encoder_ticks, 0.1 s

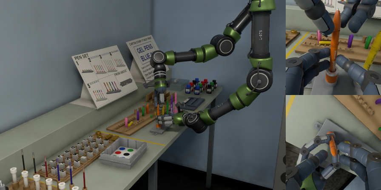R joints -37 33 53 35 -87 87, 511 167 989, 6 -7 -100, 61 -79 9, 17, tips 0 -18 146, 12 17 147, -12 16 147. L joints 5 -12 66 -66 51 144, 508 168 925, 99 0 -17, 0 -100 0, 7, tips 0 12 146, 12 -12 146, -12 -12 146. Torso joints 831. Base. Camera -114 1621 1545, 42 -86 -30, -90 -44 0
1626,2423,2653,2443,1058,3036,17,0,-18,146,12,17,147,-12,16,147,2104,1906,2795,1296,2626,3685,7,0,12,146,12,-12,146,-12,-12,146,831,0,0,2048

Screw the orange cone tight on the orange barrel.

1606,2487,2550,2343,904,2693,17,0,-18,146,12,17,147,-12,16,146,2105,1906,2795,1295,2626,3685,0,0,8,145,12,-8,145,-12,-10,145,831,0,0,2048
